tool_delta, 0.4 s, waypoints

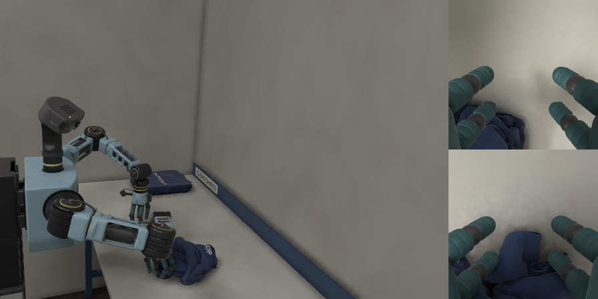R -180 913 1377, 0 100 0, -84 1 55, 47, tips 19 -31 131, 19 32 131, -19 32 131, -19 -32 131. L -303 800 1585, 0 100 0, 15 0 99, 50, tips 19 33 131, 19 -33 131, -19 -33 131, -19 33 131. Base. Camera 1750, 2 27 96, 100 -9 0

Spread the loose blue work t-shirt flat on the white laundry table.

R496500522500500500501t500500500i500500500m500500500r500500500 L500500500500500500501t500500500i500500500m500500499r500500500 B500500500
